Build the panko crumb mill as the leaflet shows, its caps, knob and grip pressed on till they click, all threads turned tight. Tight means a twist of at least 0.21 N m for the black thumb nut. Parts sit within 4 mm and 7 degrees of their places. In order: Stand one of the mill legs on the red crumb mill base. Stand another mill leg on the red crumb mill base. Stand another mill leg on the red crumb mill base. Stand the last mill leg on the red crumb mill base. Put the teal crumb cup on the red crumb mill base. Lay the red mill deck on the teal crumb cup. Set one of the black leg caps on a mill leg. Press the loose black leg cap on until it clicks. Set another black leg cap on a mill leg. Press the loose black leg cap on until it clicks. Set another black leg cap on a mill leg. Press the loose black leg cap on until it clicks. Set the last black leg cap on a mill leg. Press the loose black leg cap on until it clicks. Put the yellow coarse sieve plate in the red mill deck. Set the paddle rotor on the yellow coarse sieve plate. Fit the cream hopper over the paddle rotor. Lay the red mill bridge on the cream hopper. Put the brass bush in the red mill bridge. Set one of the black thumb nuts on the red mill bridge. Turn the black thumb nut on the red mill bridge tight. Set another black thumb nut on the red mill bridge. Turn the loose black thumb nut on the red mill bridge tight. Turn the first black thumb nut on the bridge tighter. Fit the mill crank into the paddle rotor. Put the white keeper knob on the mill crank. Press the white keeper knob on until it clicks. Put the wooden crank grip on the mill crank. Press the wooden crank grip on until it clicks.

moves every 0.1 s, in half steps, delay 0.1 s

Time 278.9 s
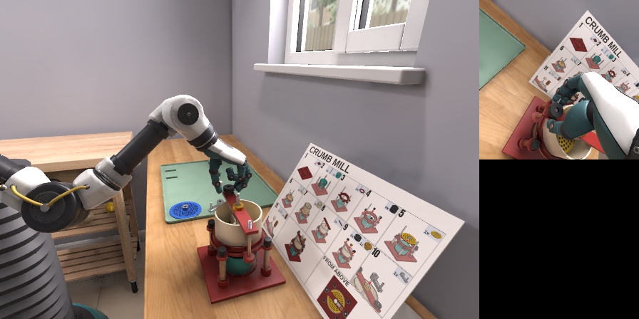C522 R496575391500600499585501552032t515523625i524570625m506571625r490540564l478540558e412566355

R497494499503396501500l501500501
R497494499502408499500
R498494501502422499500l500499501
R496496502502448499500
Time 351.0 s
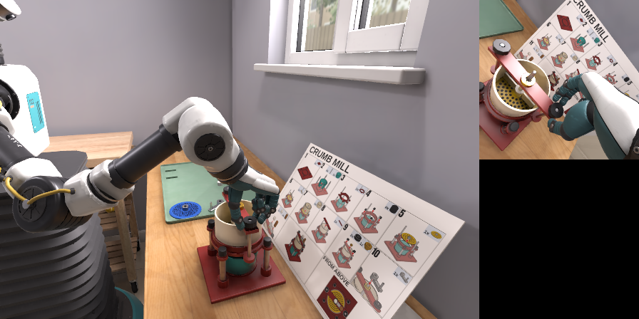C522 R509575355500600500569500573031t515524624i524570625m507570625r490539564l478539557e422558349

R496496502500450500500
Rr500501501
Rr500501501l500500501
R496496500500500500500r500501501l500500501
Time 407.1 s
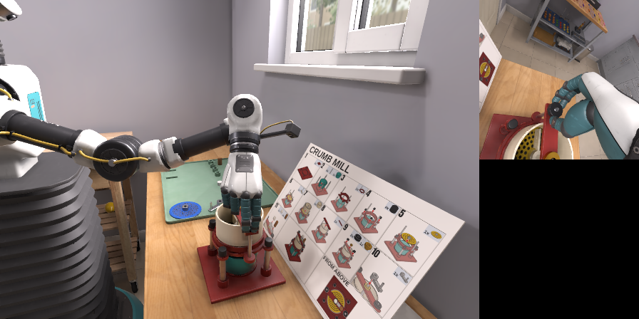C522 R509576355500600500497500400019t513530624i523564625m506563625r490543556l478542551e433553387

Rt501497500i500503500m500503500
Rt501495500i500505500m500505500
Rt503493500i500507500m500507500r500500503l501499504
Rt503494500i500504500m500504500r500499504l500499503
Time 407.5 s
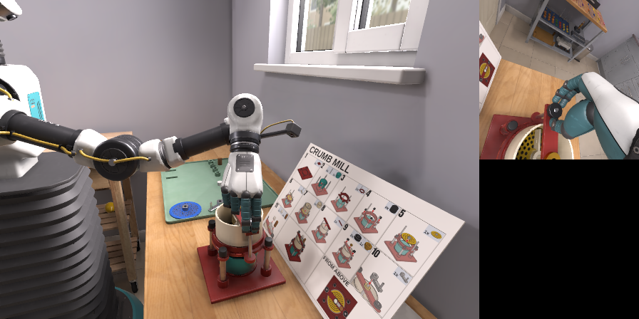C522 R509576355500600500496500400028t512525624i523568625m506567625r490543556l478542551e433552387

Rt503498500r500498507l501498506
Rt501501500r500499504l500499503
Rr500501504l500500503
Rr500500502l500500502
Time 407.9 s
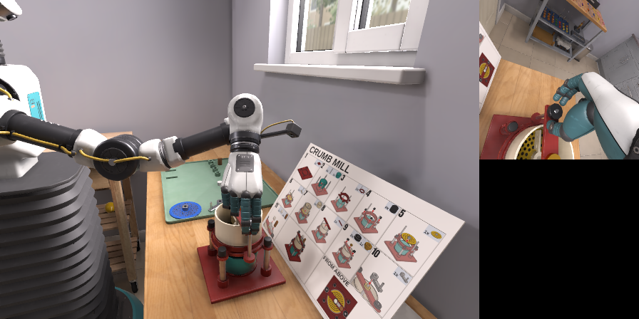C522 R509576355500600500496500400034t515522624i523571625m506570625r490541562l478539557e433552387

Rr500500502
hold
Rr500500502l501500501
hold
Rr500499501
Rr500499501
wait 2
R496496502500494500500t500503500i500499500
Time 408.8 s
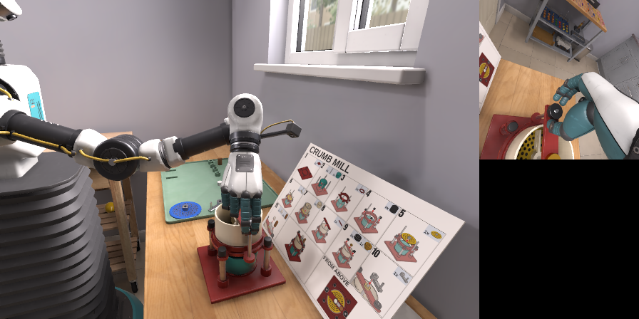C522 R509576355500600500496500400033t515523624i523571625m506570625r490540566l479540559e433552387

R496496502500484500500t500508499i500496500m500497500r500500498l500500499
R496498500500456500500t500503500i500499500m500499500r500500499l500499500
R496496500500430500500t500498500m500501500r501500500
R496496500500414500500r500500501
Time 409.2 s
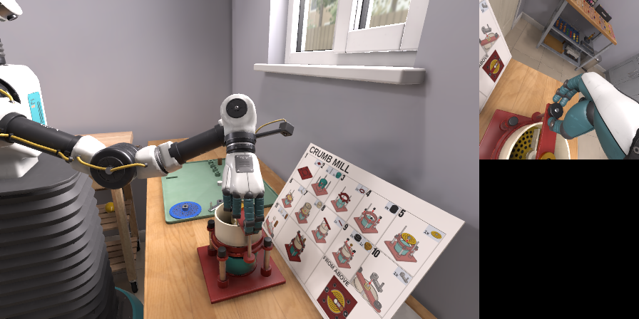C522 R509576355499600500524500403029t515526624i523570625m506569625r490540565l478539559e429561383

R496494502499408498500t500497500
R496496502500406500500t500499500
R496496502500404500500
R498496501502404499500
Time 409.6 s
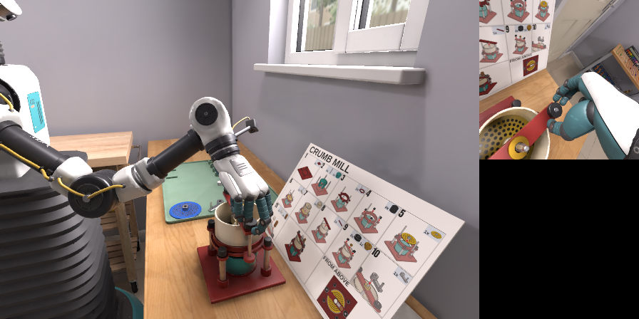C522 R508576355499600499579500438032t515523624i523570625m506571625r490540566l478539559e422571370

R498496501502408499500
R496494502502418499500
R496494502502428499500
R498496501502454499500
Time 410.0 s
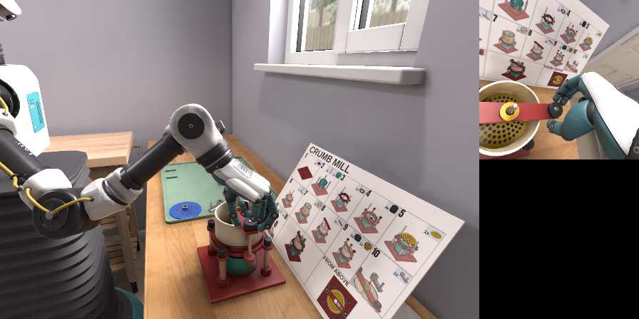C522 R508576355500600499600500494032t515523624i523570625m506571625r490540566l478539559e417570354

R498498501
R499496503500498500500
hold
hold
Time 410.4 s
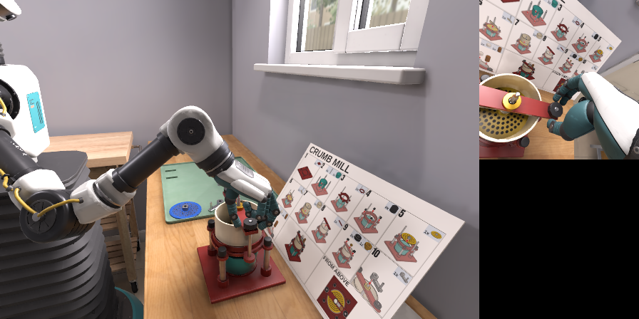C522 R509576355500600499600500502032t515523624i523570625m506571625r490540566l478539559e417570353

Rt500505500i500495500m500491500
R497498499
Rm500496500
Rt500501500i500495500m500501500
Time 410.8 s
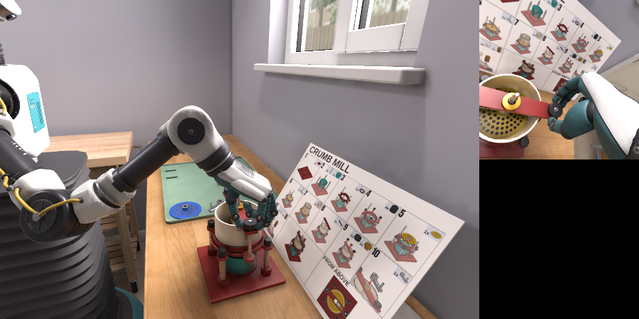C522 R509576355500600500600500502024t515526624i523566625m506565625r490540566l478539559e416570352

R496496502500502500500t500505499i500498499m500498499
R496496502500506500500t501515496i499493498m500492498r500500498l501501498
R496496502500518500500t501516495m500492497r500500497
R496496502500530500500t502517495i499491498m499492497l501501497
R496496502500534500500t503518494i499491497m499491496r500500497
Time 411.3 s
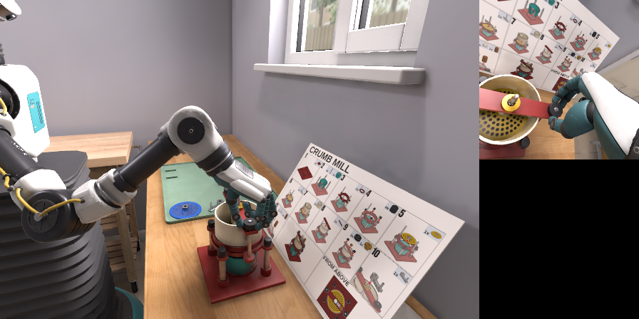C522 R508576355500600500600500493021t514529624i524565625m507564625r490540564l479539557e417571355

R498496501500532500500t504520494i499490497m499489496r500500497l500500498
R498496501500526500500t506523492i498489496m499488495l500500498
R498496501500522500500t507526490i498489496m499486494r500500497l500500498
R496496502500518500500l500501498
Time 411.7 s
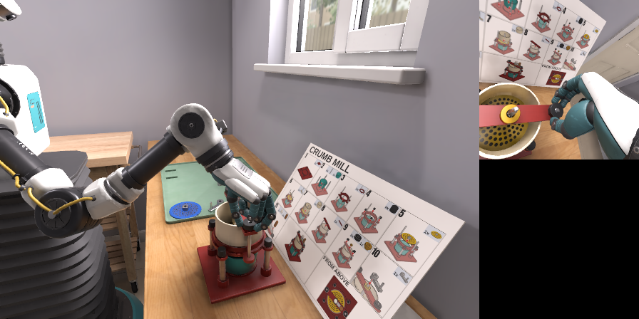C522 R508576355500600500596500473020t512529624i524563625m506564625r490540561l479540555e418572360

R496496502500516500500t508526491i498490497r500501497l500501498
R498494501500514500500l500501498
R498494501500510500500
R498496501497506499500t510525490i497489496r500501498l500501498
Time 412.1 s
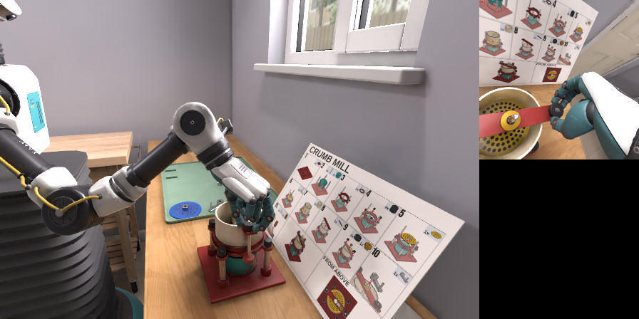C522 R508576355500600501593501463019t511530623i524563625m505564625r490541558l478541552e419572362

hold
R498496501500502500500
Rt510525491r499502499
hold
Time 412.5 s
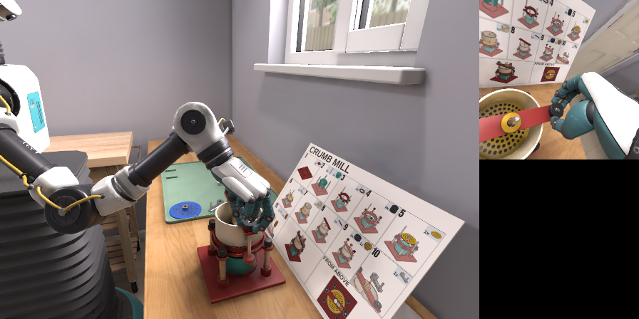C522 R509576355500600500592500461019t512530623i524563625m505564625r490542556l478542551e419572363

R496494502500504500500
R496494502500510500500
R498496501500514500500t511525491
R498496501500516500500
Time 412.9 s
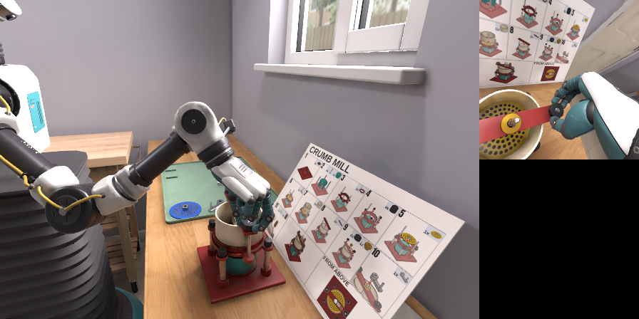C522 R508576355500600500591500458019t512530623i524563624m505564625r489543556l478542551e420572364

R498494501500514500500
R498494501500512500500
R497496499499510498500
hold
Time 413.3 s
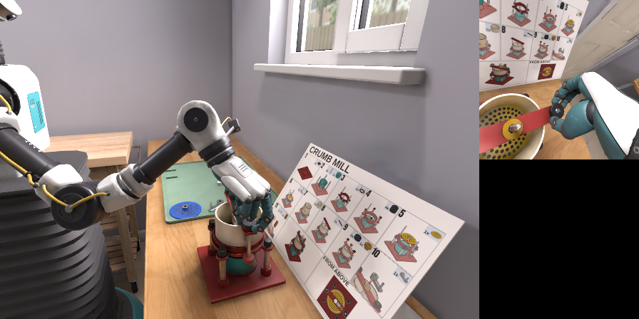C522 R509576355500600501587501450019t512529623i524562624m505564625r489543556l478542551e420572366

Rt512526491
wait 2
Rt506513496i499495498m500493497
Rt499500500i500499500m500499500
Rt500498500i500502500m500502500
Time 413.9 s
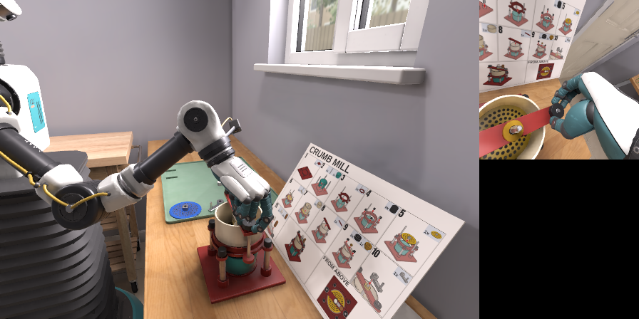C522 R508576355500600500586500449020t512528624i524562624m505565625r489543556l478542551e420572366

Rt500496500i500505500m500504500
R496496502t501497500i500505500m500505500
hold
Rt501498500r500499502l500499501
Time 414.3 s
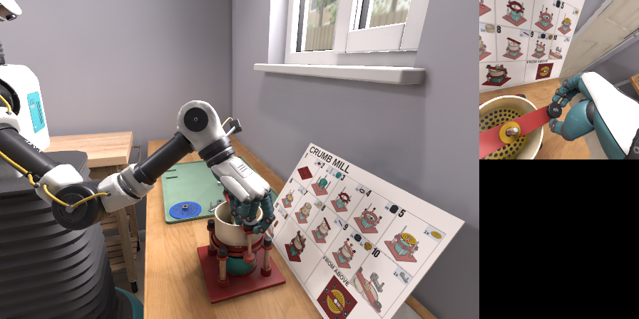C522 R508576355500600500586500449029t512524624i524567624m505569625r489543556l478542551e420572366

Rt502498500i499502501m501501500r501497503l501498505
Ri499502501m501501500r500499505l500499504
Ri499502500r500499503l501498504
Ri500501500r500501505l501499504
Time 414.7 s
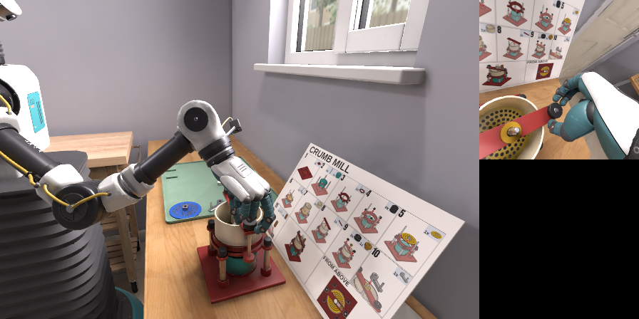C522 R508576355500600500586500449032t514523624i523569625m506571625r490541560l478540555e420572367

Ri500501500r500499505l501499504
Rr500499505
R498492501t501496500i500505500m500504500
R498476501l500500501
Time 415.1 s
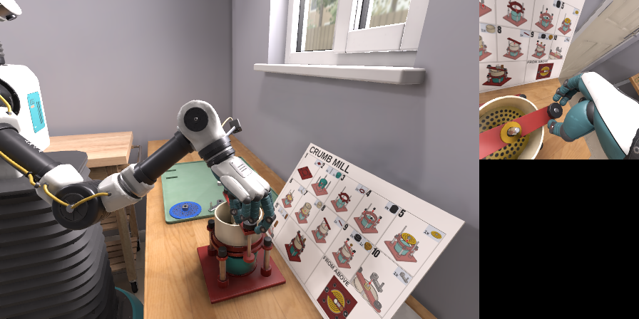C522 R509576355500600500586500449034t514522624i524571625m506571625r490540566l479539559e420572367

R496458502500498500500
R494452502500490500500
R493458505500478500500
R492468506498470501500
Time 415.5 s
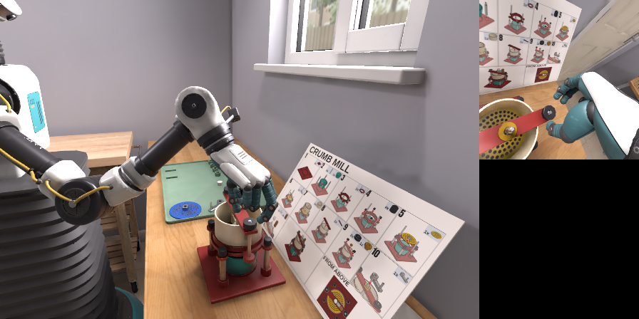C522 R508568355500600500589500455041t515519624i524575625m506575625r490540566l478539559e423568366

R490472506500466500500
R490472506500466500500
R492472508500466500500
R492474508500466500500
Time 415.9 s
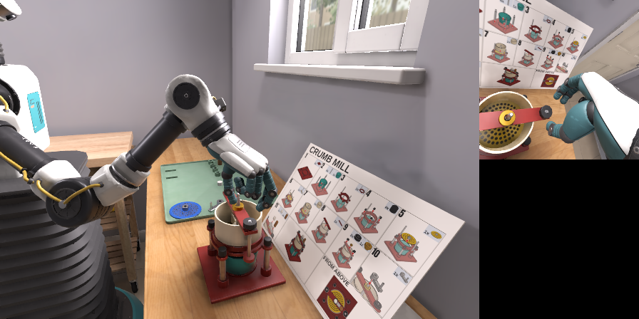C522 R507563356500600500598500478041t515519624i524575625m506575625r490540566l478539559e422566360

R490474508502466499500
R490474506502468499500
R491476504500470500500
R493480505500474500500
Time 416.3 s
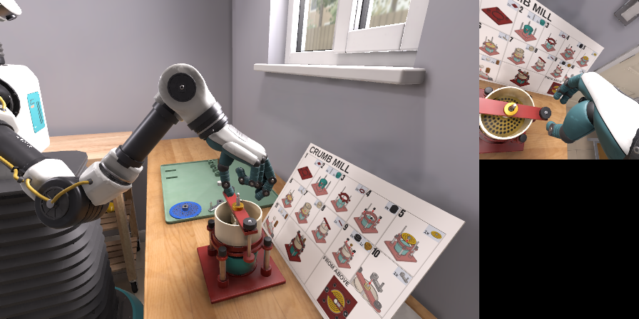C522 R505559357500600500600500501041t515519624i524575625m506575625r490540566l478539559e422563355

R495484504500482500500
R495490504500490500500
hold
hold
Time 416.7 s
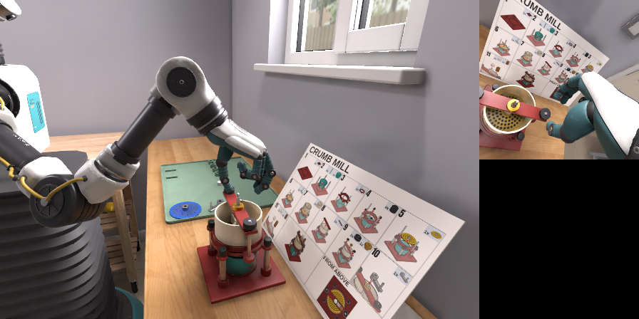C522 R505557358500600500599500510041t515519624i524575625m506575625r490540566l478539559e422562353

hold
B497502505
B489506519
R494494502 B478510536
B471514548
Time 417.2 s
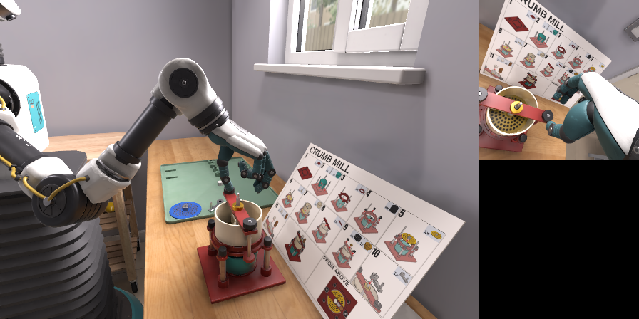C522 R505558365499600500599501514041t515519624i524575625m506575625r490540566l478539559e421562359

B470514550
B476512540
B485507524
hold
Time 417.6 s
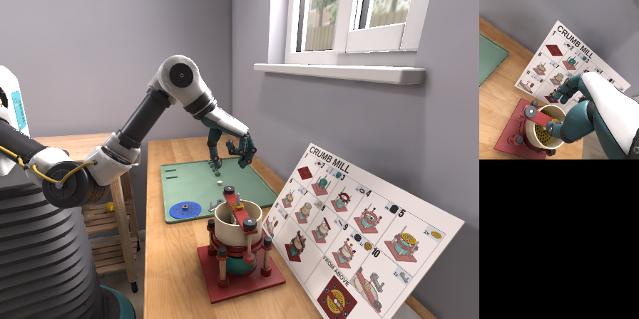C522 R496556389500600500596500527041t515519624i524575625m506575625r490540566l478539559e416562371

hold
hold
hold
hold
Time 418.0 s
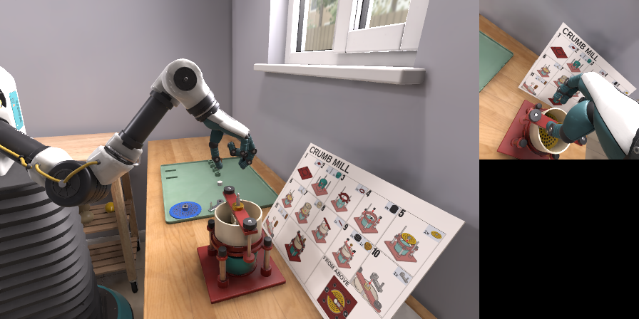C522 R499558389499600500596501527041t515519624i524575625m506575625r490540566l478539559e417562371

hold
hold
hold
hold
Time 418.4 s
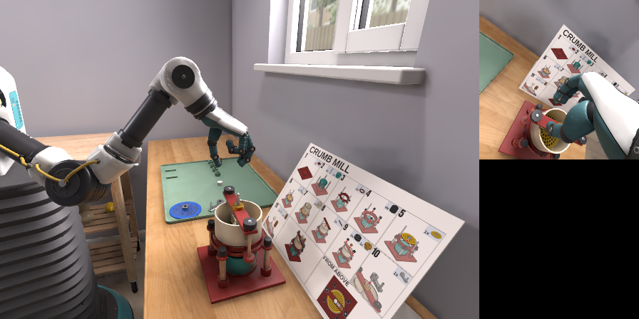C522 R497557390500600500596500527041t515519624i524575625m506575625r490540566l478539559e417562371

hold
R494504502500490500500
R493512505500480500500
R493522505500470500500
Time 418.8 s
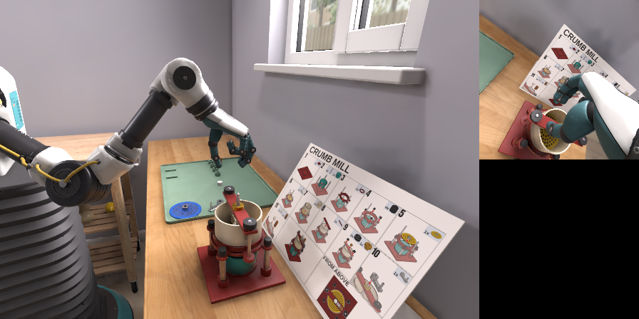C522 R497558390500600500595501531041t515519624i524575625m506575625r490540566l478539559e416562369

R496526506502464499500
R496528506502462499500
R494530507499464498500
R494530507499472498500
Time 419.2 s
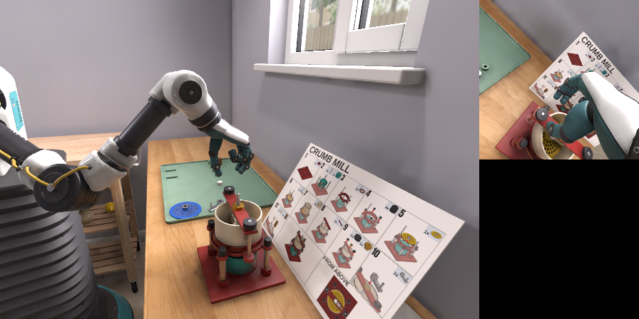C522 R497564391500600500584500554041t515519624i524575625m506575625r490540566l478539559e414562364

R495526504500482500500
R496514502502490499500
R496504502
R496498502500500500500
